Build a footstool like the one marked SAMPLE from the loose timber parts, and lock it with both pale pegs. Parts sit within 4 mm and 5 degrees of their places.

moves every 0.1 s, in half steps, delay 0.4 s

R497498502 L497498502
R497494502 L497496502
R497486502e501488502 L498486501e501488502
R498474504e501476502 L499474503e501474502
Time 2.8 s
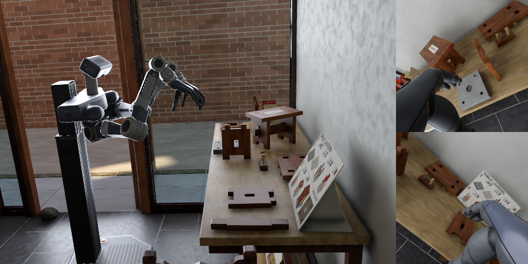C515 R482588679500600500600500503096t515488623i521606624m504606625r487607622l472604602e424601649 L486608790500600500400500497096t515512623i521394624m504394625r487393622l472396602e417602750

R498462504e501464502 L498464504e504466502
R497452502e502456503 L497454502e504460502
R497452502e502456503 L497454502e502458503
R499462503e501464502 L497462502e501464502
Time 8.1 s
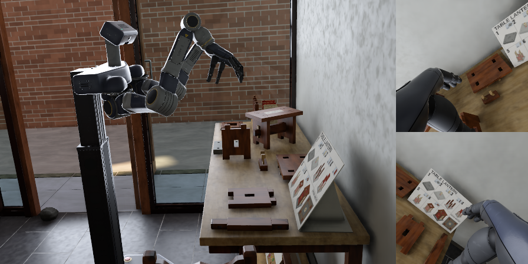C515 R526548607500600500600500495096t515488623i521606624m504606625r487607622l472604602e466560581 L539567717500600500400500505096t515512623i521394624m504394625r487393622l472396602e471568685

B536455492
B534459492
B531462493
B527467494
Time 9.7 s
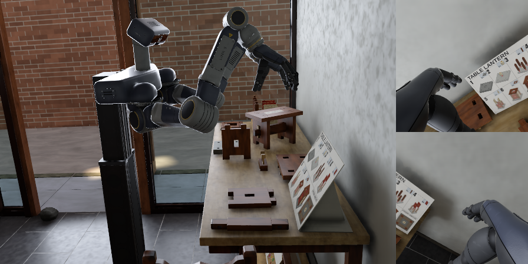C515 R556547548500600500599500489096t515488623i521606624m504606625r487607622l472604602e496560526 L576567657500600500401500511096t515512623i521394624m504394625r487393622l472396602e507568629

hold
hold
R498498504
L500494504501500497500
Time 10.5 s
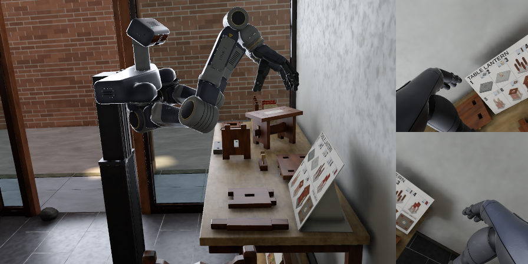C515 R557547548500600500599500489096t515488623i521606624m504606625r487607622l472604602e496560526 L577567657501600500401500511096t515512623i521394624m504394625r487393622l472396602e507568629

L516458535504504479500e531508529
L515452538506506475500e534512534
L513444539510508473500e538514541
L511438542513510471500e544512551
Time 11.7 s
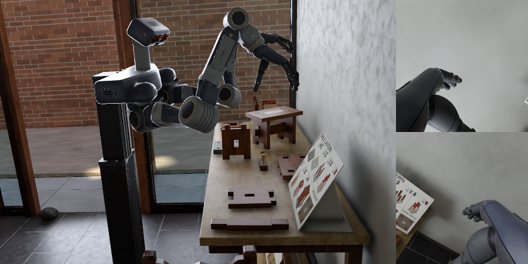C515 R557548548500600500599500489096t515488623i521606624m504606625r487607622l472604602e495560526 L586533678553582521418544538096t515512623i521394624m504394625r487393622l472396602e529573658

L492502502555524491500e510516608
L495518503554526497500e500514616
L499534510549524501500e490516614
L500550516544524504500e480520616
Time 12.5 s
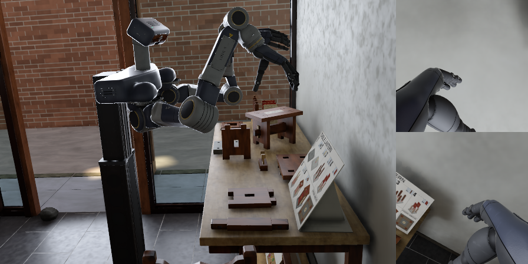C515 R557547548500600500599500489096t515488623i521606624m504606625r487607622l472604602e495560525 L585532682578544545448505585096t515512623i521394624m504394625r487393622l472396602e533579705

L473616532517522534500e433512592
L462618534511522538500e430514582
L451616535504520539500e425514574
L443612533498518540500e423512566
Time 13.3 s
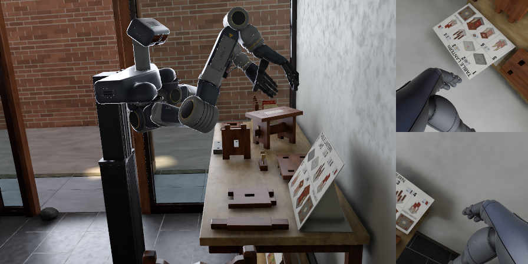C515 R557547548500600500599500489096t515488623i521606624m504606625r487607622l472604602e495560525 L573580695567566533489465593096t515512623i521394624m504394625r487393622l472396602e505586747

L429558509481506532500e440506524
L434550506479504528500e442504520
L442538504480502525500e449502516
L449528500482500520500e457504509
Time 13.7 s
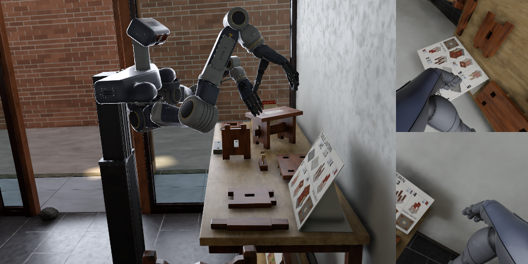C515 R557547548500600500599500489096t515488623i521606624m504606625r487607622l472604602e495560525 L557601699548585521506474596096t515512623i521394624m504394625r487393622l472396602e488588755

L457522497484500516500e466502506
L463516496486500515500e473502504
L473510497490500511500e477504504
L481506499492500507500e485504502
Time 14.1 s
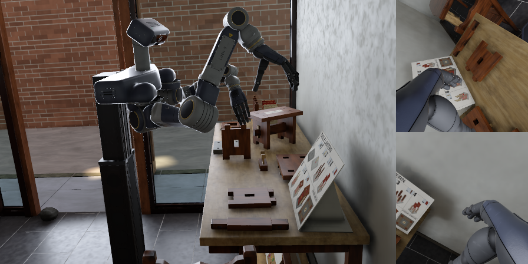C515 R557547548500600500599500489096t515488623i521606624m504606625r487607622l472604602e495560526 L544610699531595506511490599096t515512623i521394624m504394625r487393622l472396602e476589759

L490504499e494500501
L495500499
L497498499
hold
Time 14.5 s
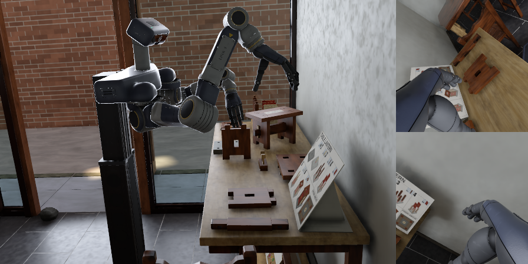C515 R557547548500600500599500489096t515488623i521606624m504606625r487607622l472604602e495560525 L537613698523597498512500599096t515512623i521394624m504394625r487393622l472396602e470590760

hold
hold
hold
L496498500
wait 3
Rm500497500
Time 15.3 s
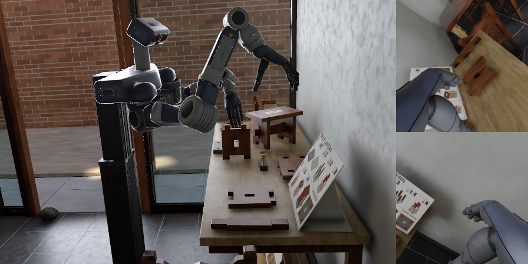C515 R557547548500600500599500489096t515488623i521606624m504606625r487607622l472604602e495560525 L537613698522597497512500599096t515512623i521394624m504394625r487393622l472396602e470590760

Ri498500500m500480498r500487501l500497502
Ri496500500m501453483r500460494l502476507
Ri495500500m502446459r502440468l506444494
Rm502464455r503452451l507441464
Ri498500500m501487470r502479456l504466454
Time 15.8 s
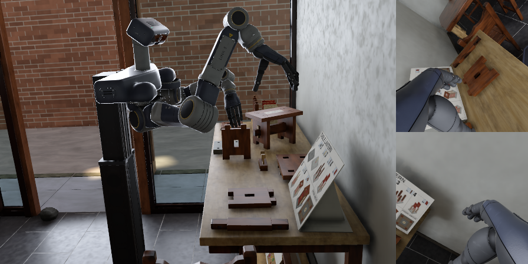C515 R557547548500600500599500489096t515488623i521606624m504599625r487603622l472604603e495560525 L537613698522597497512500599096t515512623i521394624m504394625r487393622l472396602e470590760

Rr501496477l501494469
Rm500499496l500501488
Rt500501500i500498500r500500497l501501495 Lt500499500i500501500m500502500r500502500l500501501
R499512510500496500500t500510501i500490501 L497514499t500496501i500505501m500505500r500505500l500503502
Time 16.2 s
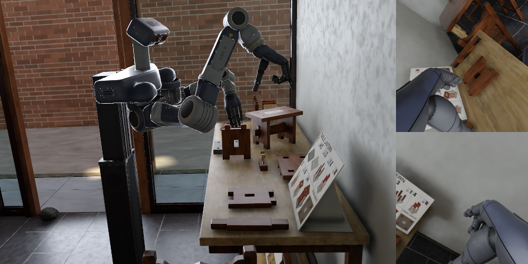C515 R557547548500600500599500489071t515488623i516604624m506544578r490540575l479538573e495560525 L537613698522597497512500599096t515512623i521394624m504394625r487393622l472396602e470590760

R500530523500488500500t500514501i500487501l500500499e492518491 L497536499t500495501i500505501m500505500r500505500
R504548539500480500500t500515501i500486501e480520482 L497544499t500493502i500504501m500501500l500503501
R505564553500476500500t500506500i500493500e473522477 L497540499t500498500i500501500m500501500
R506574559502472499500t500506500i500495500e474522478 L497526499m500501500
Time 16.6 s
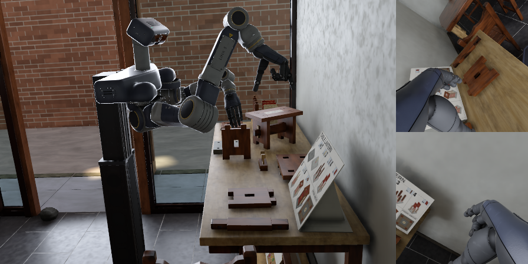C515 R557548549500600500600500490065t515491624i515601625m506543574r490540566l479539560e496561525 L537615698522597498512500599096t515510623i521397625m504396625r488396622l472397603e469590760

R507578563502470499500t500507500i500494500l501500499e488534488
R507580563502470499500t500501500i500499500l501500500e504546500
R508580565502470499500t499500500
R507578563500470500500t500499500
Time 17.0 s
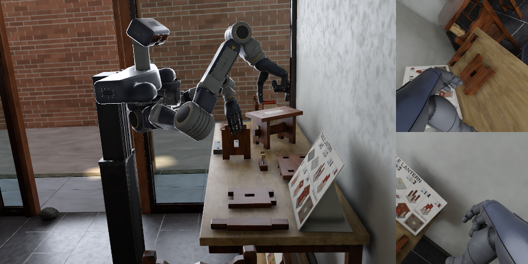C515 R558562560500600500600500508045t515505624i515587625m506543574r490540566l478539560e490565521 L537623698522597497512500599091t515506624i521400625m504399625r488399622l472400604e467595759

R507576563500470500500
R507578563502470499500 L497500499
R508578562502470499500
R508578562500470500500
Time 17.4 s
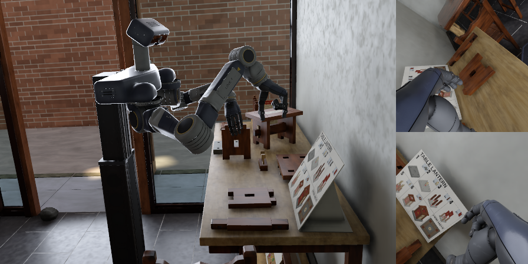C515 R561580574500600500595500531042t515507624i515586625m506543574r490540566l479539560e493577522 L537623698522597498512500599092t515506624i521400625m504399625r488399622l472400604e467596759

R507578563500470500500
R506578561502470499500
R507578560502470499500
R508578562500470500500
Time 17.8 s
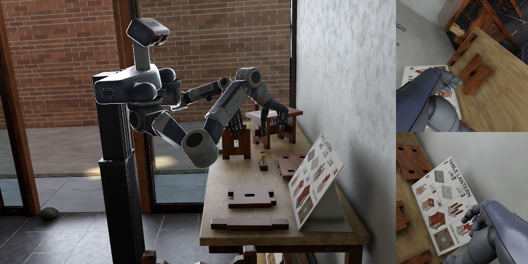C515 R563598588500600500585501553042t515508624i515586625m506543574r490540566l479539560e496589527 L537623698522597498512500599092t515506624i521400625m504399625r488399622l472400604e467596759

R508578562500470500500
R506576561501470497500
R506576561501470497500e512530537
R508578562502470499500e516524539
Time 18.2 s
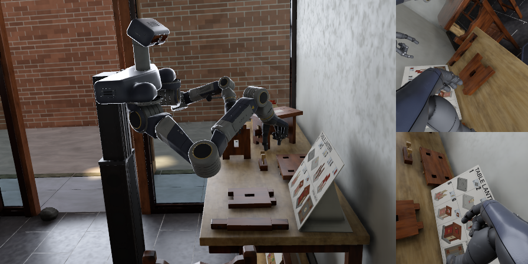C515 R565616602499600500570501571042t515508624i515586625m506543574r490540566l479539560e499600534 L537623698522597497512500599092t515506624i521400625m504399625r488399622l472400604e467596759

R508578562502470499500e518522543
R507578560500472500500
R507576560500472500500
R506578561502470499500
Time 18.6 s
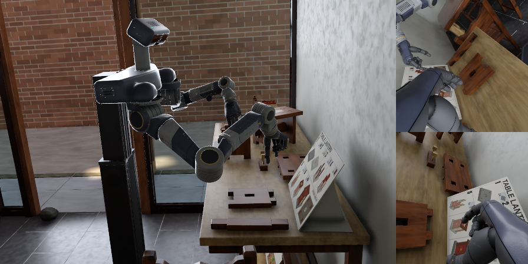C515 R567633617500600500552500586042t515508624i515586625m506543574r490540566l479539560e503606543 L537623698522597497512500599092t515506624i521400625m504399625r488399622l472400604e467595759

R506576561501470497500
R506574559501472497500
R507570556502474499500
R506556545502478499500
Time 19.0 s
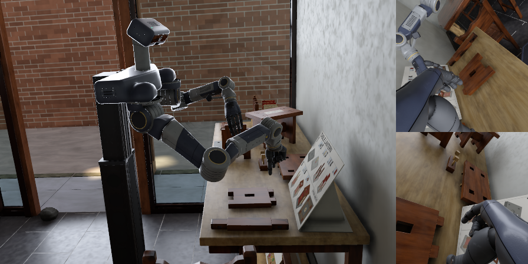C515 R569651631499600500531500595042t515508624i515586625m506543574r490540566l479539560e507611555 L537623698522597497512500599092t515506624i521400625m504399625r488399622l472400604e467596759

R502538531501484497500
R499520514499492498500
R499506503
R499498498502500499500
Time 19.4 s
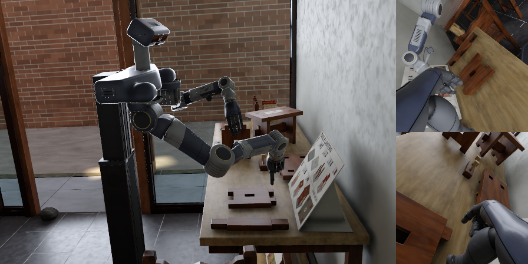C515 R571667643499600500511500599042t515508624i515586625m506543574r490540566l479539560e511613570 L537623698522597497512500599092t515506624i521400625m504399625r488399622l472400604e467596759

hold
Rt500501500i500497500
R497510499t500504500i500494500
R494524501
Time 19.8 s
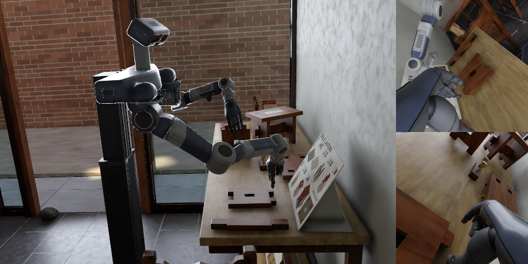C515 R572670646500600500507500600042t515508624i515586625m506543574r490540566l479539560e512613573 L537623698522597497512500599092t515506624i521400625m504399625r488399622l472400604e467596759

R494536501t500504500i500495500e500504512
R497542502t500504500i500495500
R497538499i500495500
R496530500t500504500i500495500
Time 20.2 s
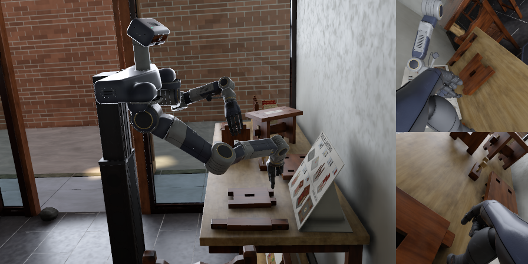C515 R571673646500600500507500600037t515510624i515581625m506543574r490540566l479539560e511614574 L537623698522597497512500599092t515506624i521400625m504399625r488399622l472400604e467596759

R497516499t500504500i500496500
Rt500504500i500496500
Rt500504500i500496500
Rt500504500i500496500
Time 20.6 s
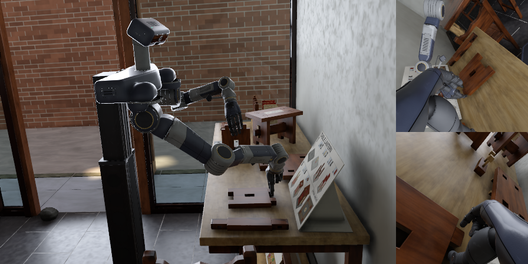C515 R571681646500600500507500600029t515515624i515575625m506543574r490540566l479539560e511615577 L537623698522597497512500599092t515506624i521400625m504399625r488399622l472400604e467595759

Rt500505500i500496500
Rt500505500i500496500
Rt500505500i500496500
Rt499505500i499498500
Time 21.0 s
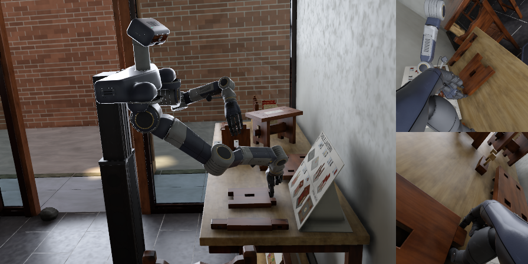C515 R571682646500600500507500600022t515520624i516570625m506543574r490540566l479539560e510615577 L537623698522597497512500599092t515506624i521400625m504399625r488399622l472400604e467595759

Rt499505500i499501500
Rt500507498i500492498l500500499
Rt502518495i503480494m500500498r500500498l500500498
Rt503528490i505470489m500500497r500500497l500500497
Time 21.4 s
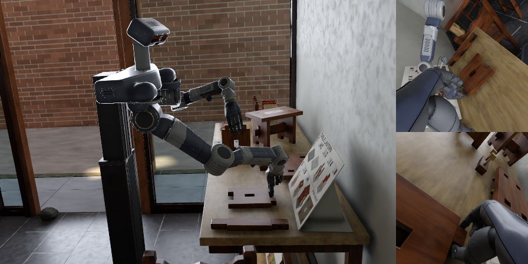C515 R571682646500600500507500600015t515525625i515568626m506543574r490540566l479539560e510615577 L537623698522597497512500599092t515506624i521400625m504399625r488399622l472400604e467595759

Rt503529489i505470488m500500497r500500497
Rt503530488i505470487m500500497r500500497l501501497
R496498498m500500497r500500497
Rm500500497r500500497l501501498
Rm500500497r500501497l500500498
hold
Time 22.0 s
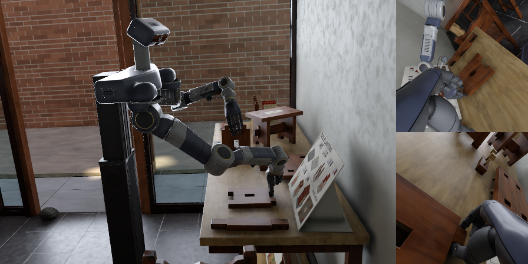C515 R571682646500600500507500600012t516527624i517566625m506543571r490540563l479539557e510615577 L537623698522597497512500599092t515506624i521400625m504399625r488399622l472400604e467595759

Rm500500497r500501498l500500498
R494496497
hold
Rm500501498r500501498l500501499
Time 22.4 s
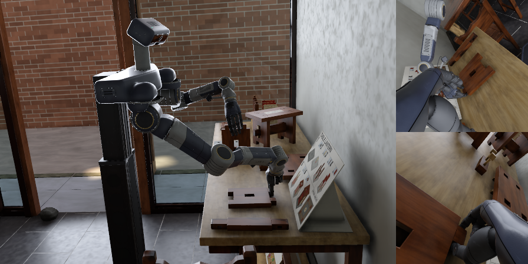C515 R571682646500600500507500600012t516528624i516566625m506543566r490540559l479540554e510615577 L537623698522597497512500599092t515506624i521400625m504399625r488399622l472400604e467595759

hold
hold
R494474497m500501500r499502499l500501499
R487450498500498500500
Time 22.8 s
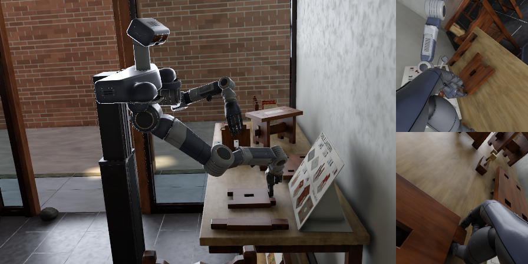C515 R571682646500600500507500600012t516528624i516566625m506544563r490541557l478541552e510616576 L537623698522597497512500599092t515506624i521400625m504399625r488399622l472400604e467595759

R478428499
R469412499e505484460
R461408500e504480459 L496498498500498500500
R450412501e499484463
R441416502e497488467 L497498499500500500500
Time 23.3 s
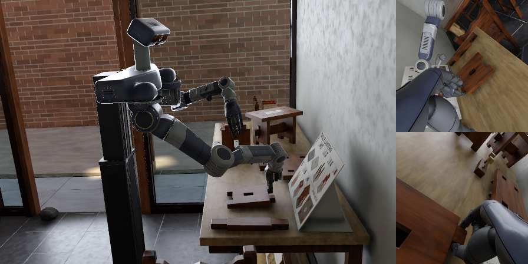C515 R569675646500600500507500600013t516528624i516566625m506545563r490543556l478542551e510615571 L537623698522597497512500599092t515506624i521400625m504399625r488399622l472400604e467595759

R434424502e496490470
R434438502e495494475
R437450502e496494481
R442460504
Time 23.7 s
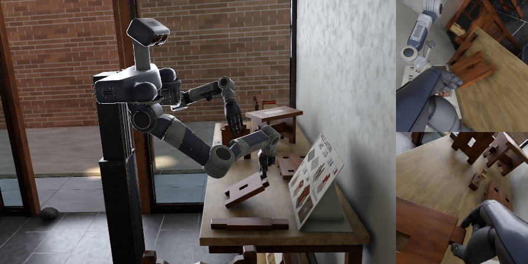C515 R560655647501600500507500600013t516528624i516566625m506545563r490543556l478542551e509612562 L537623698522597497511500599092t515506624i521400625m504399625r488399622l472400604e467596759

R445468502
R445476502
R445478502
R444482503
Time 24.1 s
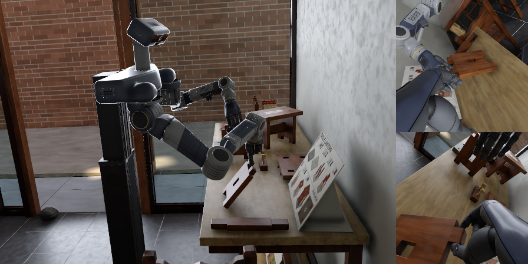C515 R546643647501600500507500600013t515527624i516566625m506545563r490543556l478542551e508611557 L537623698522597497511500599092t515506624i521400625m504399625r488399622l472400604e467595759

R443484501e495502491
R441490502e495502491
R444496503
R450498501t506530489
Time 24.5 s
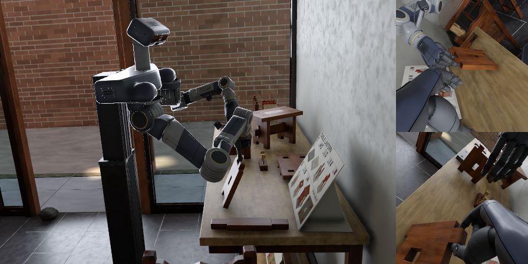C515 R534638648500600500507500600013t515527624i516566625m506545563r490543556l478542551e506613555 L537623698522597497511500599092t515506624i521400625m504399625r488399622l472400604e467595759

R459500501
R474500499
R490500499
hold
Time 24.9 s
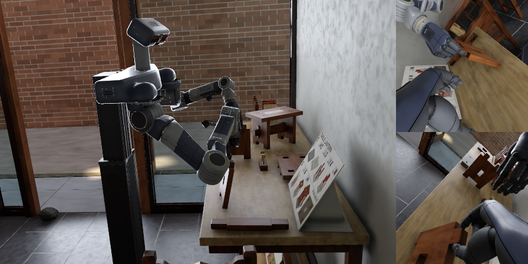C515 R522637649500600500507499600013t513528624i516566625m506545563r490543556l478542551e504614553 L537623698522597497511500599092t515506624i521400625m504399625r488399622l472400604e467596759

hold
R490500499
R481502499t508530489i504470488
R478502499
